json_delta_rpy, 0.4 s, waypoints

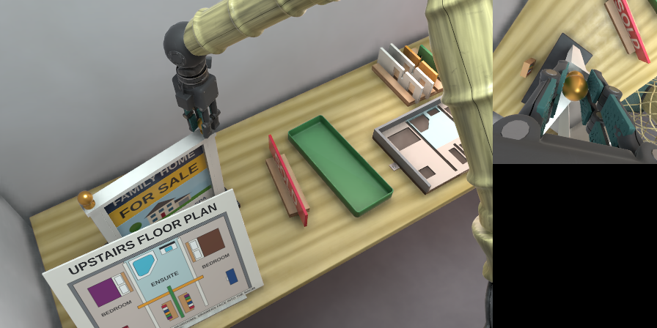R 766 -414 328, 0 -1 -100, -99 11 0, 28. Base. Camera 310 143 1144, 31 -49 -81, -89 -46 -6

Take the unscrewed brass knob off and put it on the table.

{"arm": {"position": {"x": 1.2, "y": -1.0, "z": 1.7}, "rotation": {"roll": 0.6, "pitch": -0.4, "yaw": 50.8}, "grip": 0.01}}
